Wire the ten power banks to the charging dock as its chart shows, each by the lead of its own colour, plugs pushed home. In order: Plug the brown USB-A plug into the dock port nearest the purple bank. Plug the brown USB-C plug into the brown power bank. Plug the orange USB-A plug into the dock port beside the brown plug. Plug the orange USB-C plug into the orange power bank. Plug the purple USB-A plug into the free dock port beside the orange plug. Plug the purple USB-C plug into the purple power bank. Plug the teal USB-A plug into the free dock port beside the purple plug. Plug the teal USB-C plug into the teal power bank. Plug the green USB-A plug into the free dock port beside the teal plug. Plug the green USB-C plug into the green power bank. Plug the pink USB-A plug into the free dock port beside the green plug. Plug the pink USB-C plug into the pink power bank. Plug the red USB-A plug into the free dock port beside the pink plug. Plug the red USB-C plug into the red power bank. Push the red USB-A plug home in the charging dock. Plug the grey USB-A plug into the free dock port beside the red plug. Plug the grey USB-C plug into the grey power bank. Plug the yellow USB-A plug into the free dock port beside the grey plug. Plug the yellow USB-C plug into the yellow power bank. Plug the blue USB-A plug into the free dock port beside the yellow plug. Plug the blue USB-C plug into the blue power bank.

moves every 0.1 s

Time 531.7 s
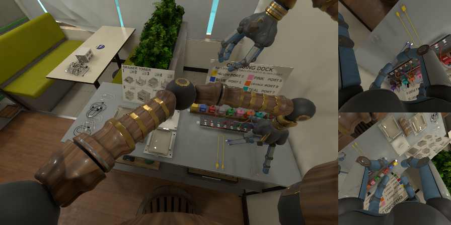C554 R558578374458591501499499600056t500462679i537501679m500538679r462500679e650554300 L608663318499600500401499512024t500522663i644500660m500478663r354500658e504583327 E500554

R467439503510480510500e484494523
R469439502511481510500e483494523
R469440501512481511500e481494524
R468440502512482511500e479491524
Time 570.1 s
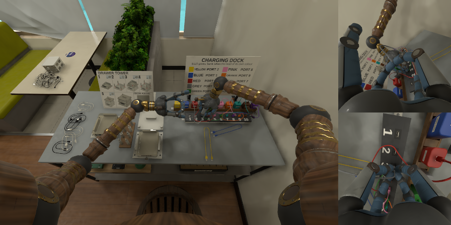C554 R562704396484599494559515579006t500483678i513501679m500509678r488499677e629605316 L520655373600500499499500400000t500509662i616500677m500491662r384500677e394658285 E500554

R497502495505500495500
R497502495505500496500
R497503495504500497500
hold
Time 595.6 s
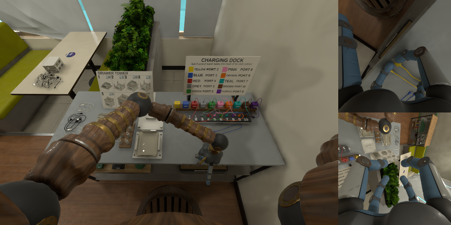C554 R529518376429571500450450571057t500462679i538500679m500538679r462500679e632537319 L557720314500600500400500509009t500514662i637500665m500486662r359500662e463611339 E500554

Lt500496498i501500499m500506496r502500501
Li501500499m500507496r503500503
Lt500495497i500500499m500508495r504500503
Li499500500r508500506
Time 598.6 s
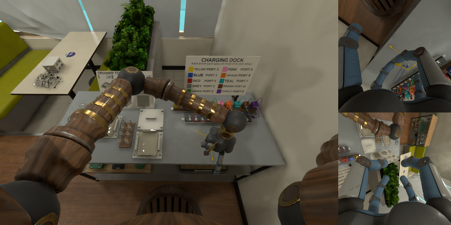C554 R529518376429571500450450571057t500462679i538500679m500538679r462500679e632537319 L556673313501600500400501509009t500514663i616500677m500485663r385500677e459585348 E500554

L499441499e496471506
L497439500499500498500e493472505
L496436502500500495500e485469506
L495435503500500494500e483471505
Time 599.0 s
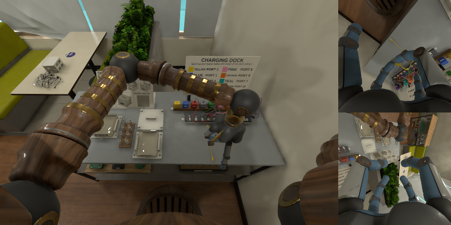C554 R529518376429571500450450571057t500462679i538500679m500538679r462500679e632537319 L556644314505600500400505508009t500513663i616500677m501485663r385500677e455572351 E500554

Re499501502 L494434502499500494500e482473504
Re498502502 L494434503499500493500e481473503
L494435504500501493500e481474502
L487442510501505492500e471481502
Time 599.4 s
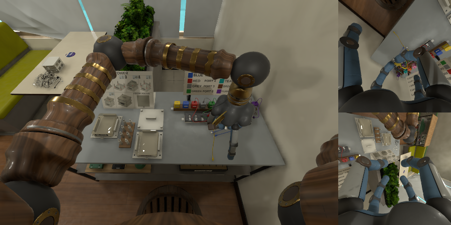C554 R529518376429571500450450571057t500462679i538500679m500538679r462500679e632537319 L554615316516599500402515509009t500513663i616500677m501485663r385500677e447559352 E500554

L479451517503510491500e459490502
L467464528505516489500e442502500
L457474537507522488500e428513496
L452476542510525488500
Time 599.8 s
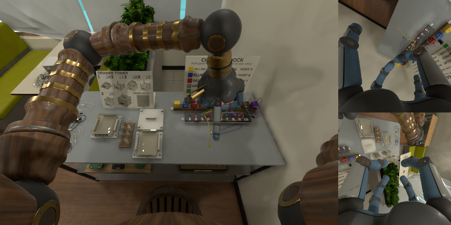C554 R529517376429571500450450571057t500462679i538500679m500538679r462500679e631536319 L541598328531595502410529533009t500513663i616500677m501485663r385500677e422558352 E500554

L453474542512525489500
L456471541513525489500
L458469540514525489500e446523481
L459465539515525490500e454519481
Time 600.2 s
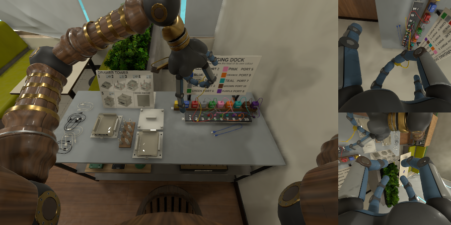C554 R529517376429571500450450571057t500462679i538500679m500538679r462500679e633536319 L526587344547588504432533566009t500513663i616500677m501485663r385500677e395567345 E500554

L459462539516525490500e463519482
L460460539517525490500e470518484
L461458538517524490500e480512488
L464457536517523491500e487509492
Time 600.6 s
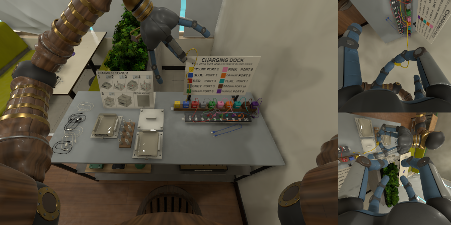C554 R530518376429571500450450571057t500462679i538500679m500538679r462500679e633537319 L507568364563578503472519594009t500513663i616500677m501485663r385500677e382574338 E500554

R498500498 L467457533517522491500e494505496
R494505498 L475466525513517493500
R487511498 L484478516509511495500
R478520498 L494488507505505498500
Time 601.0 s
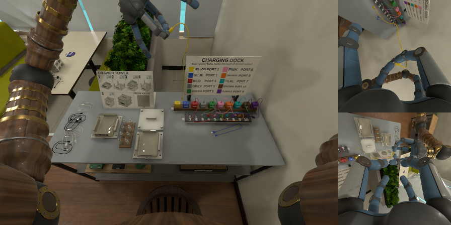C554 R528520376429571500450450571057t500462679i538500679m500538679r462500679e632538320 L496554375571570500498502600009t500513663i616500677m501485663r385500677e380576337 E500554

R471529498e494515510
R467532498e493517511 L500499498500500500500t500493494i499500500m499514489
R468530497e492516511 L499500498t500495497m499510493r501500501
R475523498e493513509 Lt500497497m499508494
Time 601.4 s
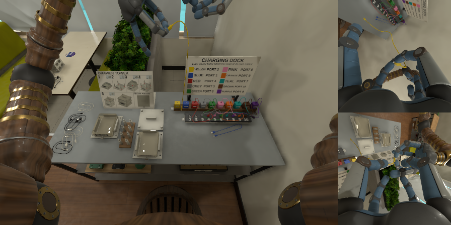C554 R513534376429571500450450571057t500462679i538500679m500538679r462500679e630545324 L495553376572570500501500600009t500514663i615500677m500485663r385500677e380576337 E500554

R483515498e494508507
R492507498 Lt500496497
R498502498 Lr499500499
hold
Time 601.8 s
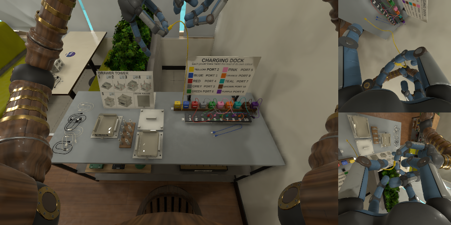C554 R509538376429571500450450571057t500462679i538500679m500538679r462500679e629547325 L495553376572569500500500600009t500514663i615500677m500486663r386500678e380576337 E500554

hold
hold
hold
hold
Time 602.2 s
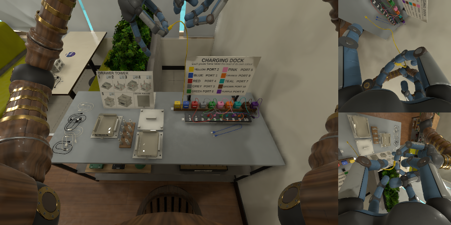C554 R509538376429571500450450571057t500462679i538500679m500538679r462500679e629547325 L495553376572570500500500600009t500514663i615500677m500486663r385500677e380576337 E500554

hold
R501499499 L500499498
L501499498
hold
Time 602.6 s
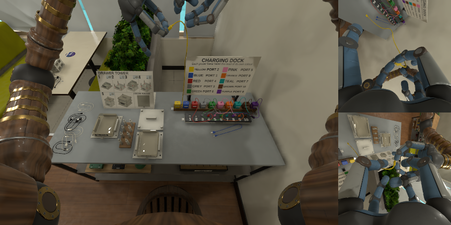C554 R510538376429571500450450571057t500462679i538500679m500538679r462500679e629547325 L495553376572569500500500600009t500514663i615500677m500486663r384500677e381576337 E500554

hold
R499500498
hold
hold
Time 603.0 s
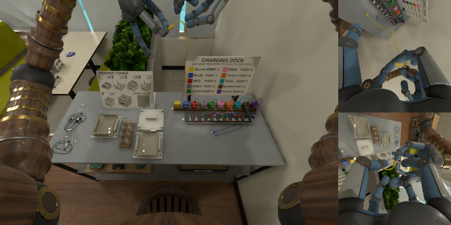C554 R509538376429571500450450571057t500462679i538500679m500538679r462500679e629547325 L496553376572570500500500600009t500514663i615500677m500486663r384500677e381576337 E500554

hold
hold
hold
hold
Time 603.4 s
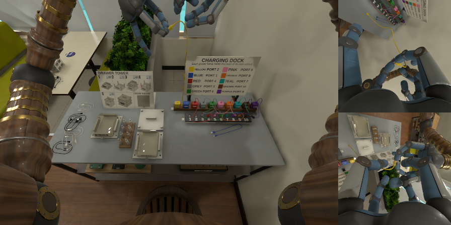C554 R509538376429571500450450571057t500462679i538500679m500538679r462500679e629547325 L496553376572570500500500600009t500514663i615500677m500486663r384500677e381576337 E500554

hold
hold
hold
hold
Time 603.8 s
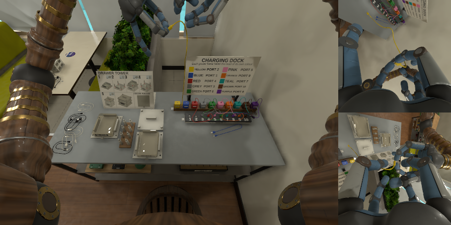C554 R509538376429571500450450571057t500462679i538500679m500538679r462500679e629547325 L496553376572570500500500600009t500514663i615500677m500486663r384500677e381576337 E500554

hold
hold
hold
R497502498500500501500t500501500i499500500m500499500r501500500
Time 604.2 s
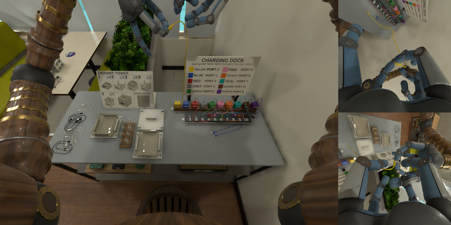C554 R509538376429571500450450571057t500462679i538500679m500538679r462500679e629547325 L496553376572570500500500600009t500514663i615500677m500486663r384500677e381576337 E500554

R493506499t500505500i495500500m500495500r505500500
R489511499499499502500
R487513499499499503500t500505500i495500500m500495500r505500500
R486514500499500504500t500505500i495500500m500495500r505500500
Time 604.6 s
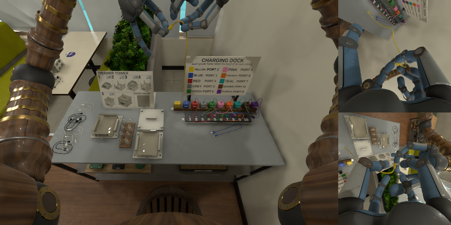C554 R505543376427569498451449571047t500467679i534500679m500533679r467500679e628552327 L496553376572570500500500600009t500514663i615500677m500486663r384500677e381576338 E500554

R487514499499500503500t500505500i495500500m500495500r505500500
R489511498500499503500t500505500i495500500m500495500r505500500e495511505
R492508498500499502500t500505500i494500500m500495500r505500500
R496503498t500505500i494500500m500495500r505500500
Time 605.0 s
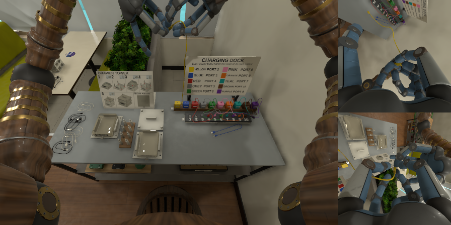C554 R501548376424565497452448571035t500473679i528500679m500528679r472500679e627556328 L496553376572570500500500600009t500514663i615500677m500486663r384500677e381575337 E500554

Rt500505500i494500500m500494500r505500500
Rt500505500i494500500m500494500r505500500 Lt500495497m501509494
R499500499t500505500i494500500m500494500r506500500 Lt500494496i501500500m501510493
Rt500505500i494500499m500493499r506500500 Lt500493495m500511491
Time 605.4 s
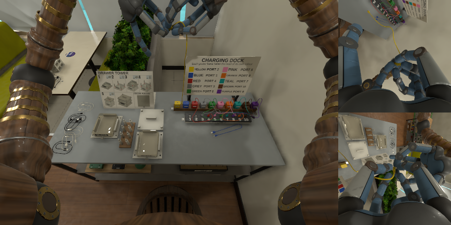C554 R500548377424565497453448571024t500479679i521500680m500523680r478500679e627557328 L496553376572570500500500600009t500514663i615500677m501486663r384500677e381576337 E500554

Rt500505500i493500499m500493499r506500500 Lt500492494m500513490
Rt500505500i494500500m500492499r506500500 Lt500492493m500514489
Rt500499500i495500500m500492499r506500500 Lt500491493m500515489
Rt500499499i500500499m500491498r506500499
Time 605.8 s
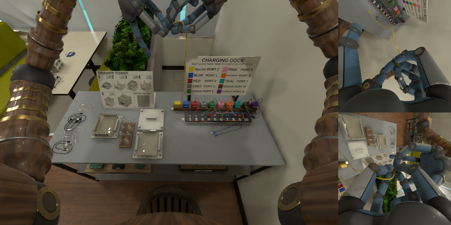C554 R500548377424565497453448571018t500482680i516500680m500520681r484500680e627557328 L495553376572569500500500600009t500514663i616500677m501486663r384500677e381576337 E500554

Ri500500499m500490498r501500499
Rm499490498 Lm500515488
Rm499490498
Rr502501499
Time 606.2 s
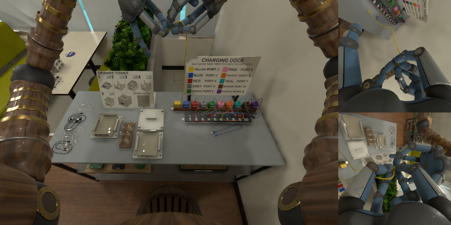C554 R500548377424565498453448571014t500481679i517500679m500514682r484499680e627557328 L496553376572569500500500600008t500513663i616500677m500485663r384500677e381576337 E500554

Rt500504498i494500497m500492495r507500497
Rt500506497i493500496r509500495
Rt500504498i495500498m500495497r507500497
Rt500501500i499500500m500498500r501500500
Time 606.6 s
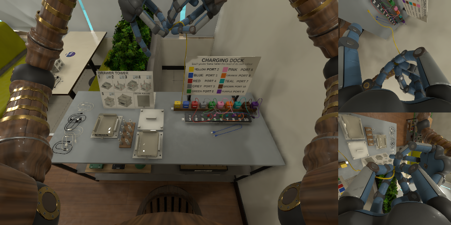C554 R500548377424565497453448571011t500482679i515500678m501512680r486500679e627557328 L496553376572569500500500600008t500513663i616500677m501485663r384500677e381576337 E500554

Rt500498501i502500501m500500501r498500501
Rt500498500i503500500m500501500r497500500
Rt500497500i504500500m500502500r497500500
Rt500497500i504500500m500503500r497500500 L500498499
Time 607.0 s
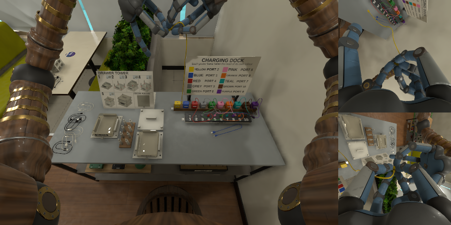C554 R500548377424565497453448571014t500480679i517500679m501513681r483500679e627557328 L495553376572569500500500600008t500513663i616500677m501485663r384500677e381576337 E500554

Rt500495500i506500500m500507500r494500500
Rt500491500i510500500m500518499r489500500
Rt500486499i514500500m499527498r485500499
Rt500485500i516500501m499531498r484500500
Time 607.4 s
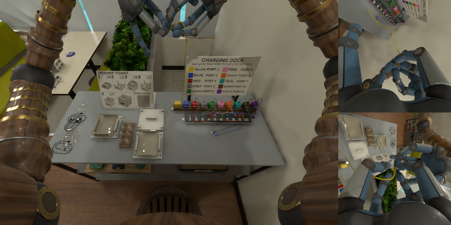C554 R500548376424565497452448571036t500469679i526500678m500525678r474500679e627557328 L495552376572569500500500600008t500513663i616500677m501485663r384500677e381575337 E500554

Rt500491500m499527498 Lt500493494i499500500m499514489
Rt500498500i506500500m500510500 Lt500496496m499510492r501500501
Rm500496502 Lt500497497m499508494
R500499498m500490503
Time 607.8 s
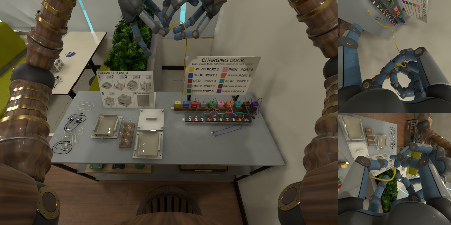C554 R500548377424565497452448571067t500461679i537500679m500548677r463500679e627557328 L496552376572569500500500600009t500514663i615500677m500486663r385500677e381575337 E500554

hold
hold
hold
hold
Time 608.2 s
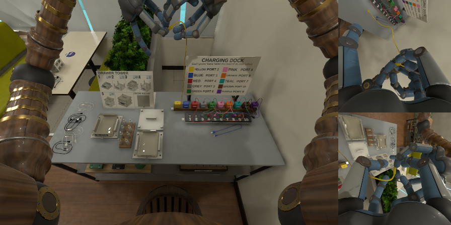C554 R500548376424565497452448571057t500462679i537500679m500538679r462500679e627557328 L496552376572570500500500600009t500514663i615500677m500486663r385500678e381575337 E500554

R501498499
R504495499
R508492498
R512489498
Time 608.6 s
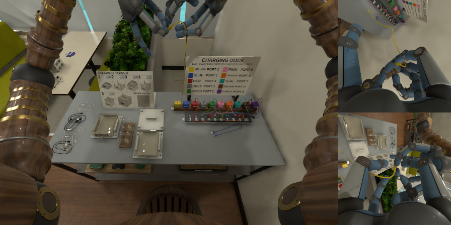C554 R502546376424565497452448571057t500462679i537500679m500538679r462500679e628556328 L496553376572569500500500600009t500514663i615500677m500486663r385500678e381575337 E500554

R514487499
R515486499
R514486499
R511490499e503496497
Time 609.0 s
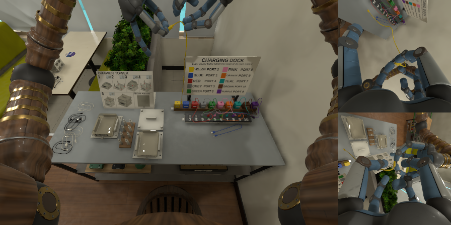C554 R509540377424565497452448571057t500462679i537500679m500538679r462500679e629554326 L496552376572570500500500600009t500514663i615500677m500486663r385500678e381575337 E500554

R507494499
R503496499
hold
hold
hold
